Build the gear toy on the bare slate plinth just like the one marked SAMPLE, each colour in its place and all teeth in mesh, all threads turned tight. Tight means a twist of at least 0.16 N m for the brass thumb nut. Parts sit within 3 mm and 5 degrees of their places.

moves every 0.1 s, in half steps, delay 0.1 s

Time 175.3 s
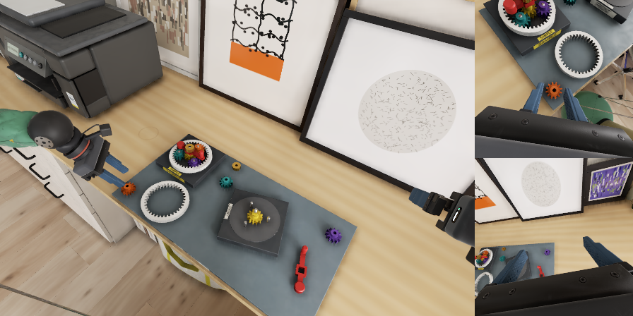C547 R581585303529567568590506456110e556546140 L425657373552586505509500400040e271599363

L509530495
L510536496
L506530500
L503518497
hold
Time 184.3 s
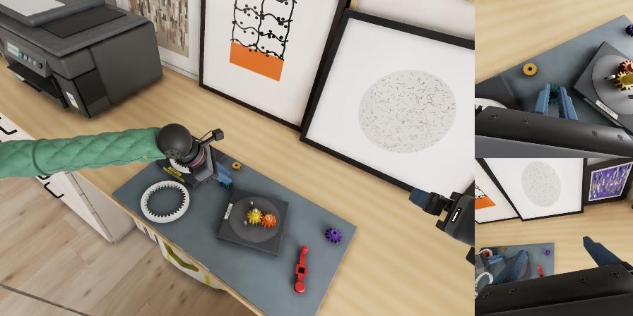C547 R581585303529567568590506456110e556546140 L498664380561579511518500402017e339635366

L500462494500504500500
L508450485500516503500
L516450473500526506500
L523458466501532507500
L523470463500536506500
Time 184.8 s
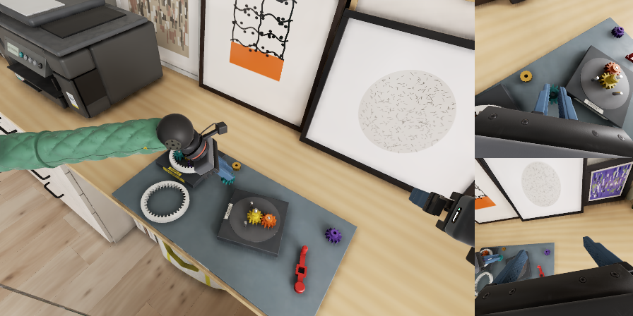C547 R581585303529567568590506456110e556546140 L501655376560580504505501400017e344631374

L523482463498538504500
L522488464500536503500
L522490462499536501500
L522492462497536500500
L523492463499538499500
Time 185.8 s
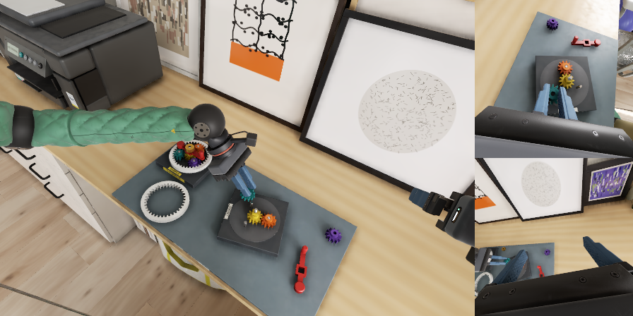C547 R581585303529567568590506456110e556546139 L514651357550580466444500417017e362624387

L506502486
L502498496499504499500
hold
L497498500
hold
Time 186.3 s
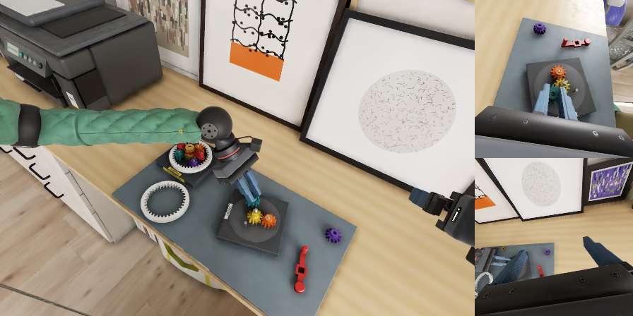C547 R581585303529567568590506456110e556545139 L516652354548578461437500422017e364623387

hold
hold
L497498500
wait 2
L497502500
L496506501
L496510501
L497510500
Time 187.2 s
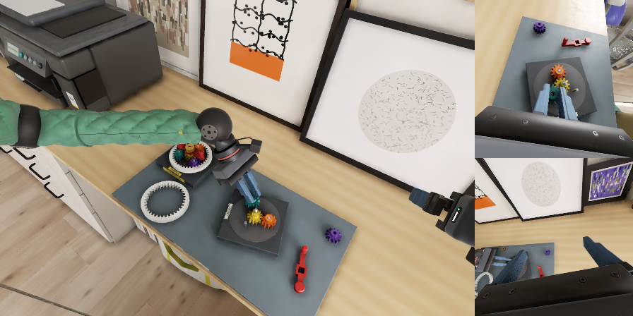C547 R581585303529567568590506456110e556545139 L515653354548578461437500422017e363624387

L496512498
L496514498
L497514500
L497514500
L497510500
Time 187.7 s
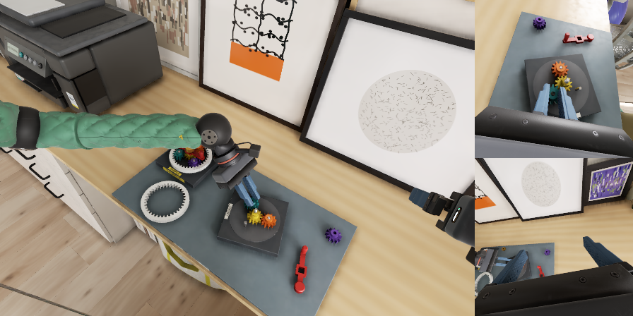C547 R581585303529567568590506456110e556545139 L515657354548578461437500422017e363625386

L497508500
hold
hold
L497500500500500500510
L497500500500500500506
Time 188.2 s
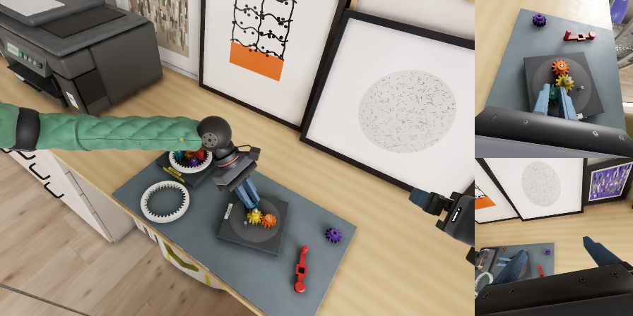C547 R581585303529567568590506456110e556546139 L515659354548578461437500422017e363625385

hold
hold
L499492499
L499478499
L503460497500500500517
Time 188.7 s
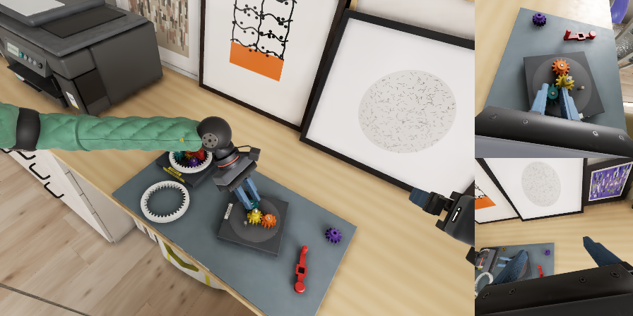C547 R581585303529567568590506456110e556546139 L515659354548578461437500422023e363625385

L520440493500494500500e535498500
L545430484501490499500
L569444475501484499500
L587464471499480499500
L595484465499478499500
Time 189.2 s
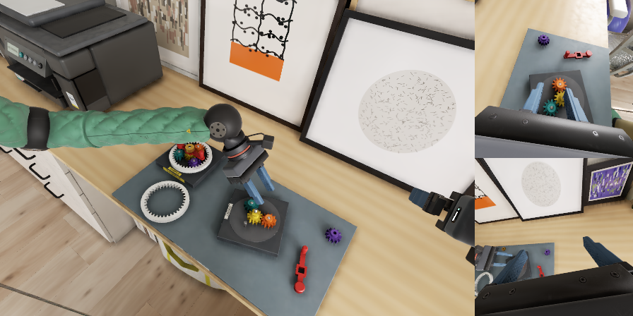C547 R581585303529567568590506456110e556545139 L525646351551578465443501418040e373624385

L598492466500478497500
L598496466499476496500e594516443
L597498467499476496500e593514438
L590506468499478496500e585512439
L584516471500480494500
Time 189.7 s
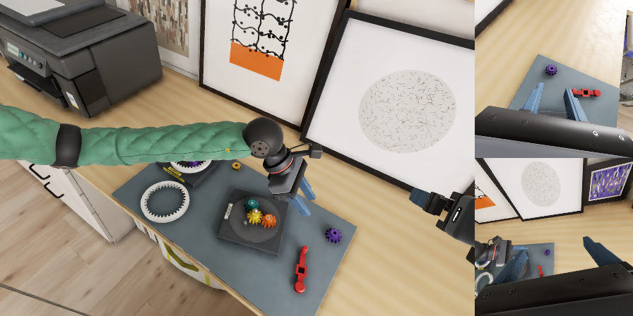C547 R581585303529567568590506456110e556546140 L551644343559577475460500408040e395628373

L564534478499484496500
L545546484499488496500
L523550493
L506542497
L499524501
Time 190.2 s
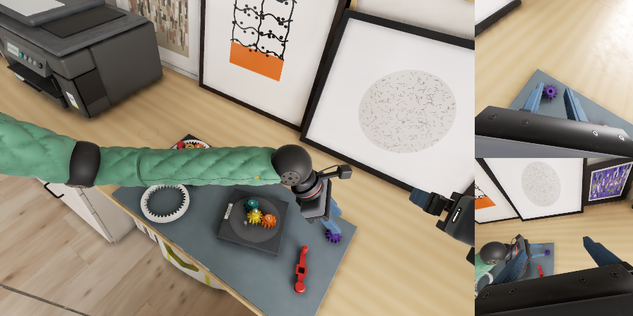C547 R581585303529567568590506456110e556546140 L567653337563575481472500404040e407631361

hold
hold
L506512497500500500493
L513528496
L511534498
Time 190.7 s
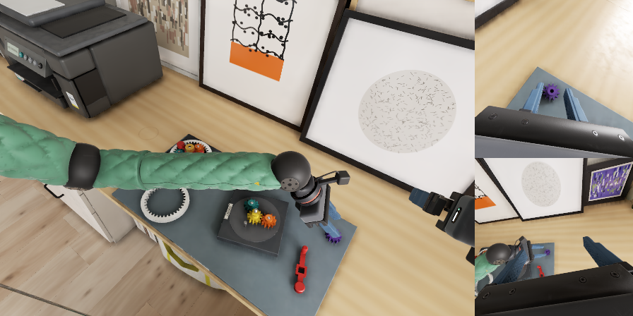C547 R581585303529567568590506456110e556546140 L568659337564575481472500404033e408631360

L506530497
L500516500
L497504500
hold
L497498500500500500477
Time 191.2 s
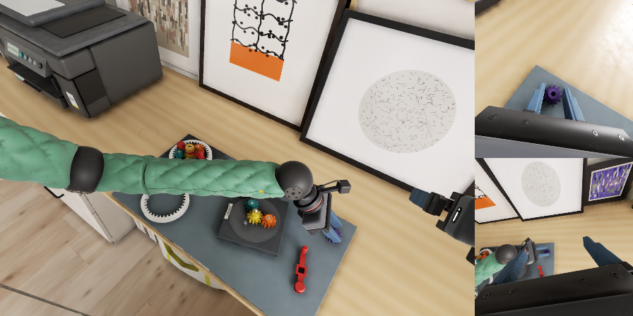C547 R581585303529567568590506456110e556546140 L570664337564575481472500404033e408632358

hold
hold
hold
L497494500
L497478500
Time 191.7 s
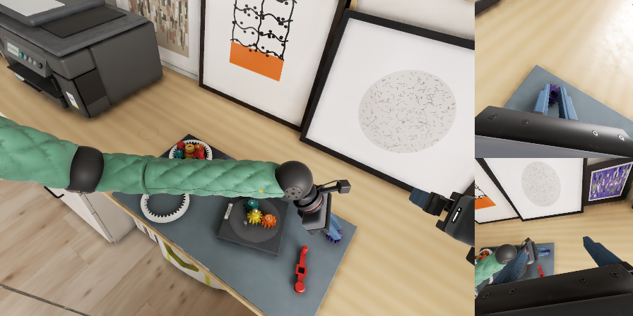C547 R581585303529567568590506456110e556546140 L569664337564575481472500404017e408632358

L497456500
L492426500500498500500e512490505
L480406499
L456408502500494500500
L430424506500490500500
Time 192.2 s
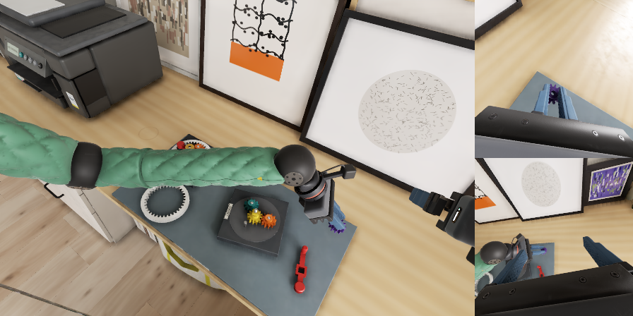C547 R581585303529567569590506456110e556546140 L567649337564575482473500404017e408630361

L406452506500488500500
L395478506500486500500
L389494508500486500500
L386498508500486500500e407528492
L391500507500486500500
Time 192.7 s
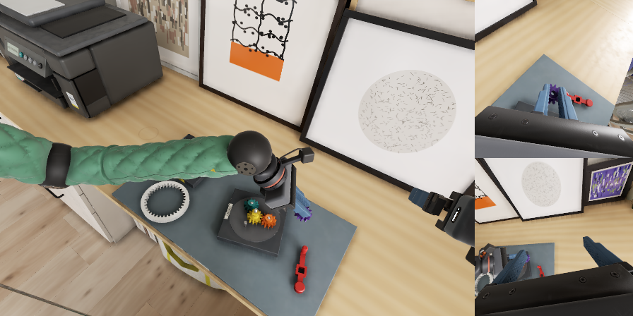C547 R581584303529567569590506456110e556546140 L542640339566575490485500401017e389635364

L391504504500486500500
L398510506500486500500
L409518506500488500500
L429532505500490500500
L449542503500492500500
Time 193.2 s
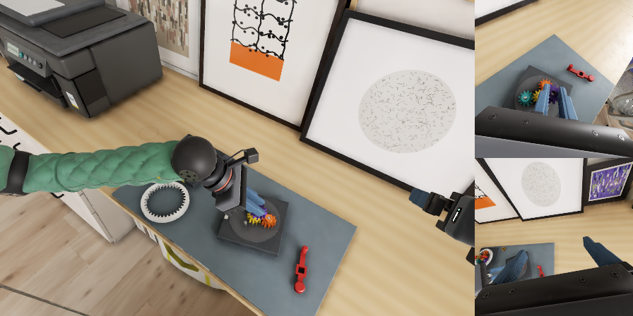C547 R581584303529567569590506456110e556546140 L515644340566575499497500400017e359641360

L472544501
L487536501
L496520501
L497506500
hold
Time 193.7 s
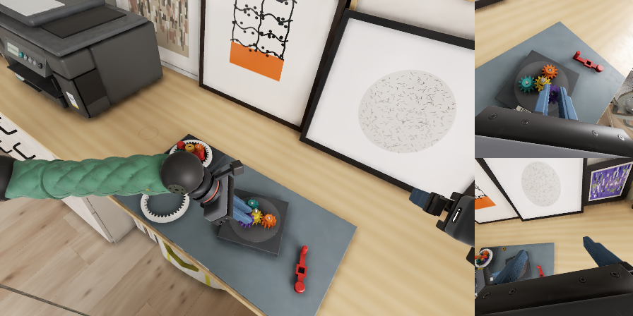C547 R581585303529567568590506456110e556546140 L511652341566575500499500400017e353641358

hold
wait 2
L499498499500514500500
L497498497500528503500
L494498500500536503500
L494498500500538500500
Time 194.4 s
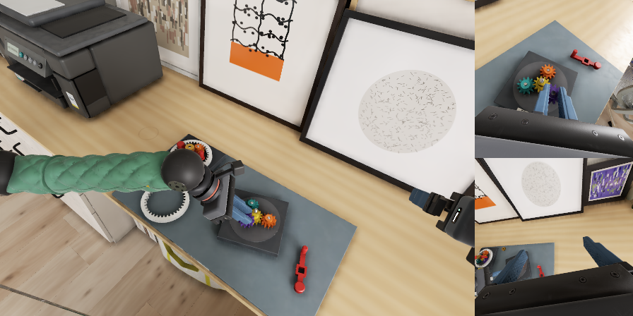C547 R581585303529567568590506456110e556546140 L511652340565575494490501400017e354639363

L496498498497538497500
L496498498497534497500
L496498498499522499500
L496502498
L497508500500502500500
